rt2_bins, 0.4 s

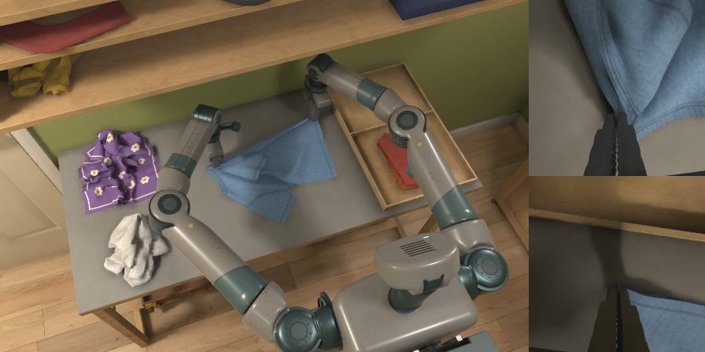R 808 -102 825, 0 0 -100, -100 0 0, 3. L 733 288 818, -1 0 -100, -100 0 1, 4. Base. Camera -106 368 2191, 47 -14 -87, -30 -95 -1

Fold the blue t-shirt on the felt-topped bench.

0 110 128 147 129 123 128 254 112 127 141 128 125 128 251 128 128 128
